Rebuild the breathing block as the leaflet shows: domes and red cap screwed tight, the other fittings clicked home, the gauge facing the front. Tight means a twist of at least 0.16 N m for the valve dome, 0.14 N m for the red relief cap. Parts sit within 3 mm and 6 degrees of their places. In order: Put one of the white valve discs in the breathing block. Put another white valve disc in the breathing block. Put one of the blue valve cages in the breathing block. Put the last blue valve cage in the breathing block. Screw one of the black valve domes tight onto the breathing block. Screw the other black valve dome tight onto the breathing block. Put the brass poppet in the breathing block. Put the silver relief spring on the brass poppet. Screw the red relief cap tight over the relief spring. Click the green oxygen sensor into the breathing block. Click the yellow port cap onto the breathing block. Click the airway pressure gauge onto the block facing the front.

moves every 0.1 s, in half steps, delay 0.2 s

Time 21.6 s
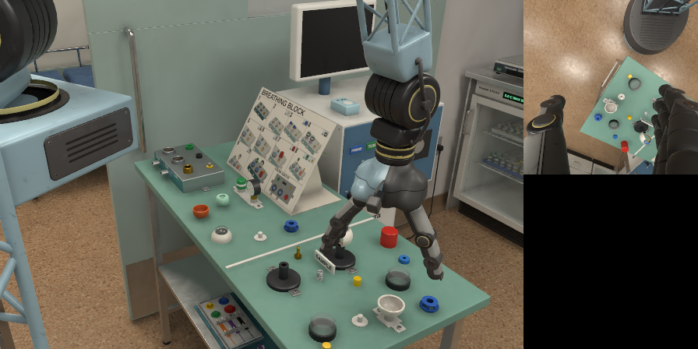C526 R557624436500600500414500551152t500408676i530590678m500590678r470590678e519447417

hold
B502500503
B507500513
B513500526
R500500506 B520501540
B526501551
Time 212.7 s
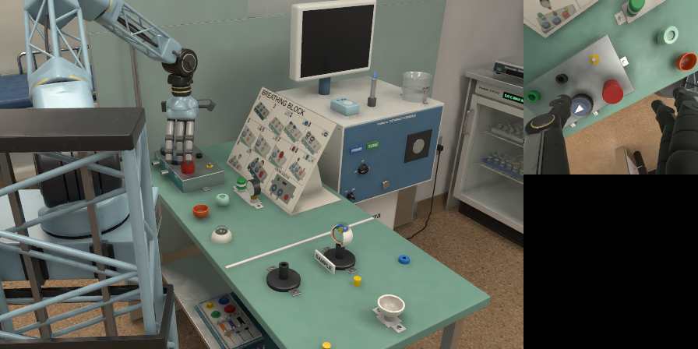C526 R441661630501600495497495400148t500415678i530612667m500587679r470612666e385527556

R506498498t500501499m500496500
R516494495t500506500m500493500
R524492493500490500500t500510500m500490500
R524494493500474500500t500511500m500490500
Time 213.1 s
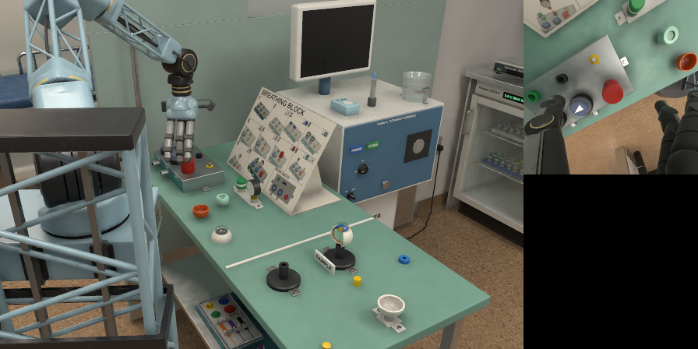C526 R441661630501600495497495400152t500408676i530624657m500589678r470624657e385527556

R522496495500454500500t500510500m500489500
R524496493500438500500t500508500m500489500
R528492494500424500500t500507499m500489499
R529492492500414500500t500506499m500489499
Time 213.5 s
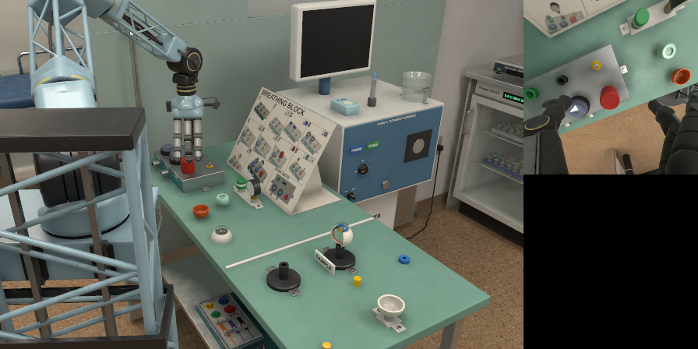C526 R446660628501600495514495401132t500421676i530624657m500576679r470625657e389525556

R527494492500410500500t500506500m500489500
R527496492500408500500t500507500m500489500
R524498493500408500500t500508500m500489501
R524498493500406500500t500509500m500488500
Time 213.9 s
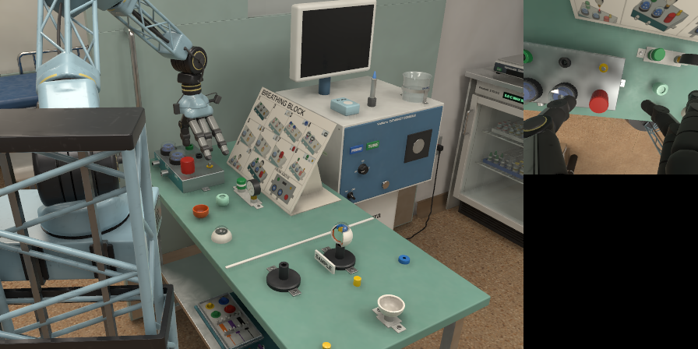C526 R452659627504600496566495425112t500428676i530625657m500563678r470625657e398519554

R522498493500408502500t500509500m500488500
R522500493500408502500t500509500m500488500
R522502493500408502500t500509500m500489500
R522502493500406500500t500509500m500488500
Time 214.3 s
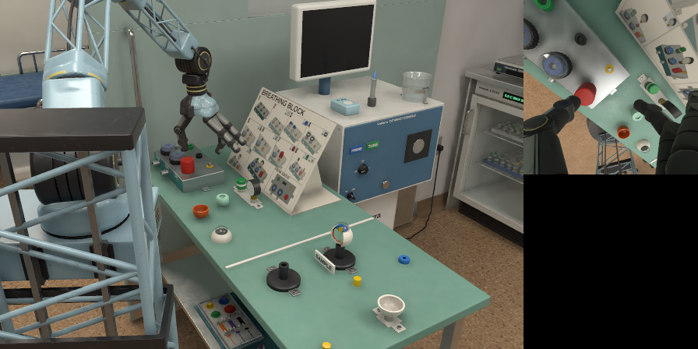C526 R457658626505600499598495480090t500436676i530625657m500549678r470625657e410513551

R522500493500408500500t500509500m500488500
R522502493500408500500t500509500m500490500
R520504493500408502500t500510500m500495500
R520504493500408502500t500511500m500497500
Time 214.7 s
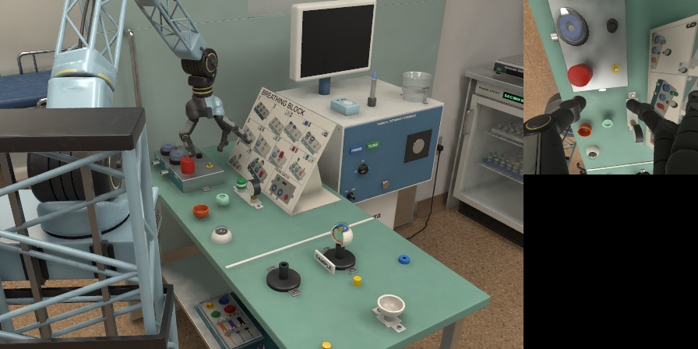C526 R461658625505600502590495544067t500446676i530625657m500536678r470625657e423509549

R522504493500408502500t500512500
R522506493500406500500t500512500
R520506495500406500500t500504500m500499500
R520506493500408500500t500504499i500498502m500492498r500498502
